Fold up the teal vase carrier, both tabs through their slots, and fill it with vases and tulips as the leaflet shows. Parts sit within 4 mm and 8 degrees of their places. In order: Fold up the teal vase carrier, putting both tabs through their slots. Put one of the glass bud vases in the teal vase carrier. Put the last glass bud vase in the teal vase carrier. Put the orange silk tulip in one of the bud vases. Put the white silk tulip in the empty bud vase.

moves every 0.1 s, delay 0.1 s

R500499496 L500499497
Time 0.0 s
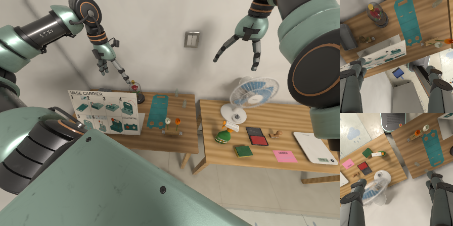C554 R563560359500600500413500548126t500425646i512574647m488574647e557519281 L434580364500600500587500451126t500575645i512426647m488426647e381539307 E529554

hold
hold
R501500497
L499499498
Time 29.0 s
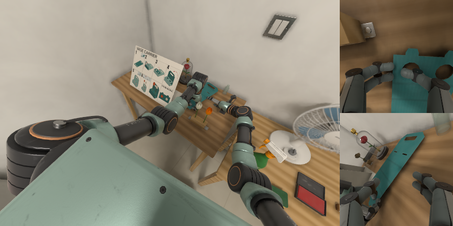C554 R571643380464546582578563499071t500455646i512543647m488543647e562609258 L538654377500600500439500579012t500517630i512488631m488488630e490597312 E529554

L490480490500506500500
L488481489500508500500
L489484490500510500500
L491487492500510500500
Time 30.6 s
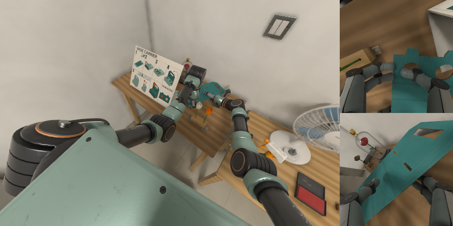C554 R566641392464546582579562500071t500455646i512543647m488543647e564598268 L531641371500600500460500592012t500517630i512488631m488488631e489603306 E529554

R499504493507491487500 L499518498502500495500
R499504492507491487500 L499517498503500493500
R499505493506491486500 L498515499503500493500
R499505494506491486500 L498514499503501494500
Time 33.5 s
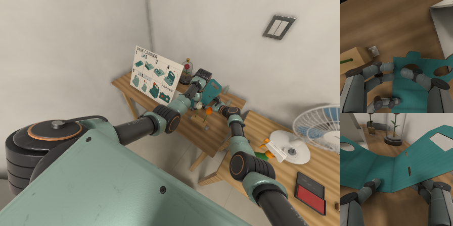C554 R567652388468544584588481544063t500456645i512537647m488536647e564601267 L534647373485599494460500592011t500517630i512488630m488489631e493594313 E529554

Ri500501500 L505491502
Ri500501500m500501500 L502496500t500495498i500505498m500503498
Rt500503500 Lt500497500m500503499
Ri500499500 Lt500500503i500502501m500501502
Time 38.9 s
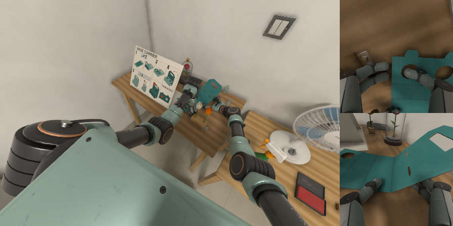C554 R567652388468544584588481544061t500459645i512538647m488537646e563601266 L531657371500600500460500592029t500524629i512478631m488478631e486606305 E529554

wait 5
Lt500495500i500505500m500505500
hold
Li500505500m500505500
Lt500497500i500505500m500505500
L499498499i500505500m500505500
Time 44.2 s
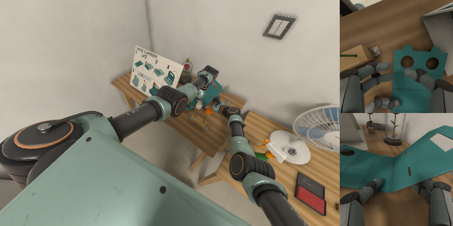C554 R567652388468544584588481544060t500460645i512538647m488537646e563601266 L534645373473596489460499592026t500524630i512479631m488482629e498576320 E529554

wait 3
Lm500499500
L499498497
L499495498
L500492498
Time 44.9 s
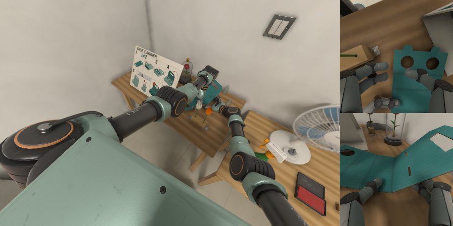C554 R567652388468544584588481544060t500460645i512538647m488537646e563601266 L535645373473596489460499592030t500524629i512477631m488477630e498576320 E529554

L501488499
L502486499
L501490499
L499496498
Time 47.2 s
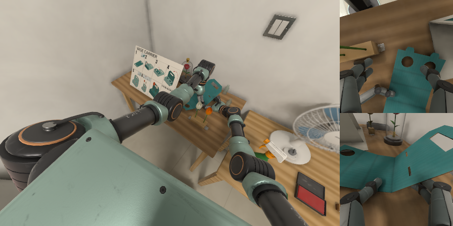C554 R567652388468544584588481544060t500460645i512538647m488537646e563601266 L534639373485597483443505582100t500560645i512443647m488442647e494584319 E529554

L498496497499486494500t500494500i500512500m500511500
L498496497499485493500t500493500i500512500m500511500
L498496496499485493500t500492500i500512500m500511500
L497496497500486494500t500491500i500512500m500512500
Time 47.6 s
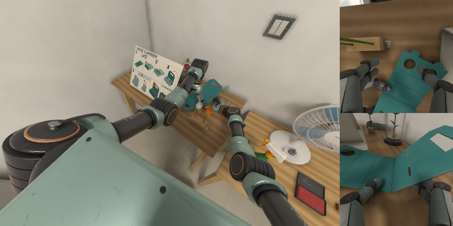C554 R566652388468544584588481544060t500460645i512538647m488537646e563601266 L534638371499598480427513567079t500553646i512458647m488455647e490591318 E529554

L497496497500485494500t500491500i500512500m500512500
L498496497499485494500t500491500i500512500m500512500
L497497497499485494500t500490500i500512500m500513500
L497497497500485494500t500488500i500505500m500511500
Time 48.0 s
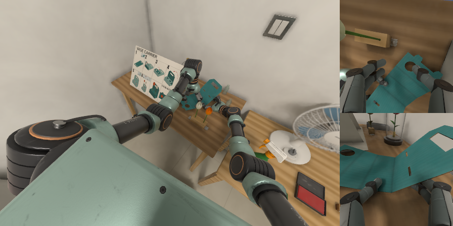C554 R567652388468544584588481544060t500460645i512538647m488537646e563601266 L534636371513597481416521549054t500542646i512472647m488469647e485597316 E529554

L496497497500486494500t500488500i500505500m500506500
L496498497500486494500t500488500m500504500
L495499497500485494500t500497499i500503499m500504499
L495499497501486494500t500487495i500511496m500511496
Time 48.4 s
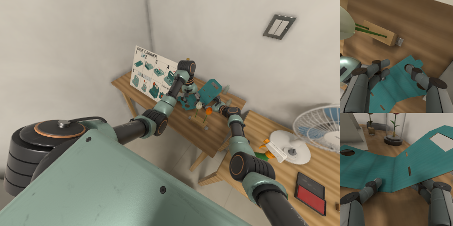C554 R567652388468544584588481544060t500460645i512538647m488537646e563601266 L533635370525596485409529530032t500528646i512479647m488479647e479604313 E529554

L494499498501485493500t500497500i500501500m500501500
L493499498501485493500t500489497i500507498m500506498
L492500499501486494500t500502502i500495502m500495502
L492501499501486494500t500501501
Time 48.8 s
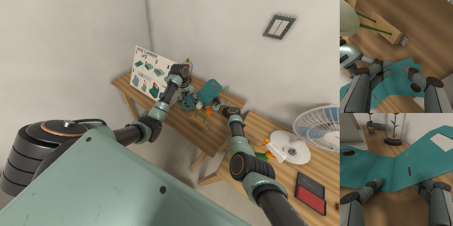C554 R567652388468544584588481544060t500460645i512538647m488537646e563601266 L530635369538592495408539507015t500518643i512486645m488486645e471612307 E529554

L492502499502486493500t500503502
L490503500503486493500t500501501
L489504501503486493500
L488505501502485493500
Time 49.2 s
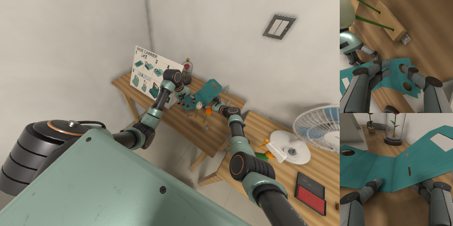C554 R567652388468544584588481544060t500460645i512538647m488537646e563601266 L527636370546588505412547491023t500521645i512481647m488481647e465617303 E529554

L488506501503486493500
L487506502504486492500
L487507503504487492500
L486508503503487492500
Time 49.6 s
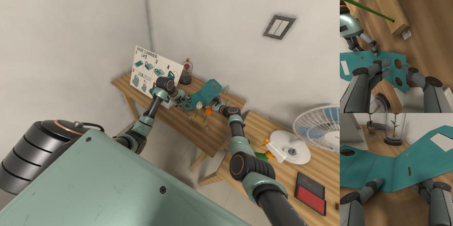C554 R567652388468544584588481544060t500460645i512538647m488537646e563601266 L522639371553582520421557475023t500521645i512480647m488481647e454622296 E529554

L486509503504487491500
L486509504504487491500
L486509504504487491500
L488509505504488492500
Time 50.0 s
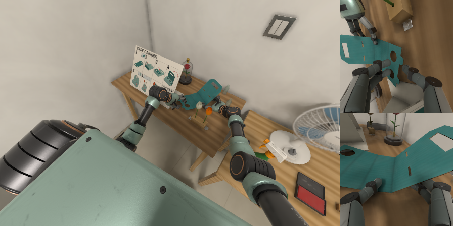C554 R567652388468544584588481544060t500460645i512538647m488537646e564601266 L516643374558574535436568464023t500521645i512480647m488481647e443625289 E529554

L490511508504491493500
L494511510504495494500
L496509508504497496500
L498504504502498498500
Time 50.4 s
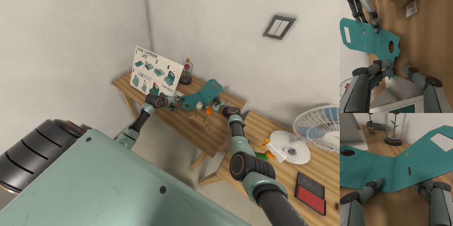C554 R567652388468544584588481544060t500460645i512538647m488537646e564601266 L512648378560565547449576460023t500521645i512480647m488481647e436626284 E529554

L500502501501499499500
L500500500
hold
L500499499
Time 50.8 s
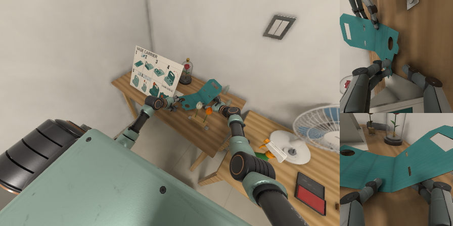C554 R567652388468544584588481544060t500460645i512538647m488537646e564601266 L511649379561562549451578461023t500521645i512480647m488481647e435626283 E529554

hold
hold
L507499503499500501500
L514499506498500502500
L516498506
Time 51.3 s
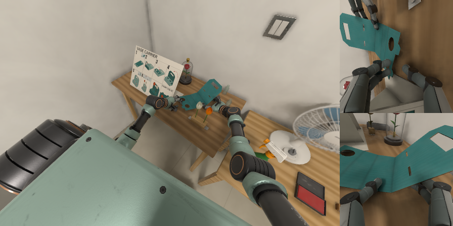C554 R567652388468544584588481544060t500460645i512538647m488537646e564601266 L514649381560564548450577460023t500521645i512480647m488481647e440626285 E529554

L514499505
L509499503
L506498502
hold
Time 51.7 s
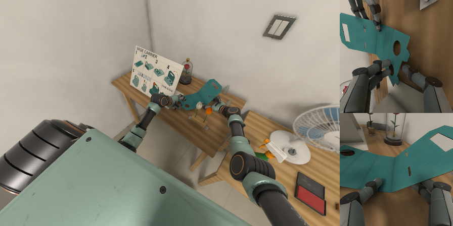C554 R567652388468544584588481544061t500460645i512538647m488537646e564601266 L518649383560564548450577460023t500521645i512480647m488481647e444626286 E529554

hold
hold
Lt500495500i500505500m500506500
L500499499
Lt500495500i500505500m500506500
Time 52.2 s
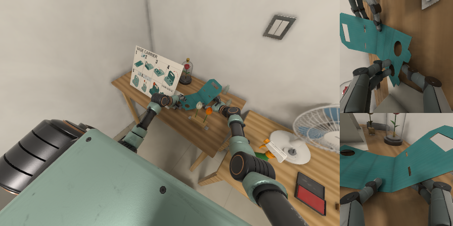C554 R567652388468544584588481544061t500460645i512538647m488537646e564601266 L519649383560564548450577460017t500518645i512483647m488484647e445626286 E529554

Lt500495500i500505500m500506500
Lt500495500i500505500m500506500
Lt500495500i500505500m500506500
Lt500495500i500505500m500506500
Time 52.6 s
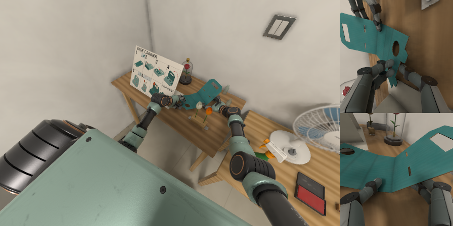C554 R567652388468544584588481544061t500460645i512538647m488537646e564601266 L519649383560564548450577460006t500513646i512488647m488490647e445626286 E529554

Lt500499500i500505500m500503500
Li500506500m500501499
Lt500494497i500503498m500506497
Lt500489495i500505497m500509496
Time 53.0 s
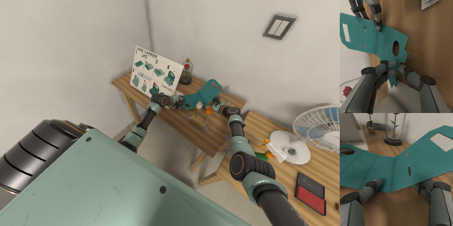C554 R567652388468544584588481544061t500460645i512538647m488537646e564601266 L519649383560564548450577460002t500512646i512494647m488492647e445626286 E529554

Lt500485493i500507495m500512495
Lt500487494
Li500507497
hold
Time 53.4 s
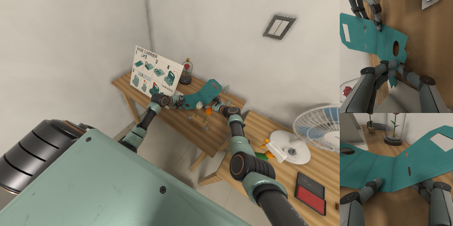C554 R567652388468544584588481544061t500460645i512538647m488537646e564601266 L519649383560564548450577460000t500510645i512495645m488493647e445626286 E529554

Li500506498
hold
L501494500499500501500
L504486501497500503500
L507480502496500504500
L509478503496500505500
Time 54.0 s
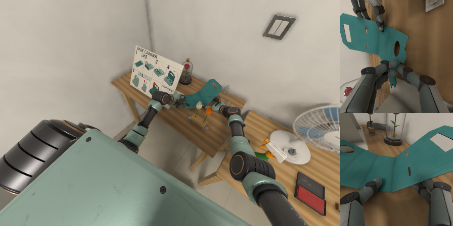C554 R567652388468544584588481544061t500460645i512538647m488537646e564601266 L520646383558567546448574458000t500510645i512495645m488493647e447626288 E529554

L512479504496500505500
L514480505496500505500
L515483505496500505500
L516486506496500505500i500503498m500513494
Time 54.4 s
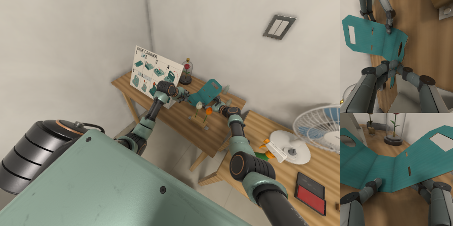C554 R567652388468544584588481544060t500460645i512538647m488537646e564601266 L526637386552574542442567454000t500509645i512496645m488493647e459622296 E529554

L518488507496500505500
L520490508495500505500
L520494508494499507500
L518500507492499509500
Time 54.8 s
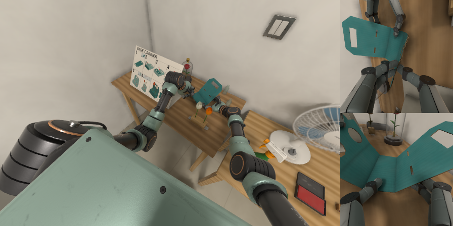C554 R567652388468544584588481544060t500460645i512539647m488537646e564601266 L532633389546580537437560450000t500509644i512496645m488492647e468617302 E529554

L513509504491500510500
L506519501491500511500
L500519500493500508500
L500510499
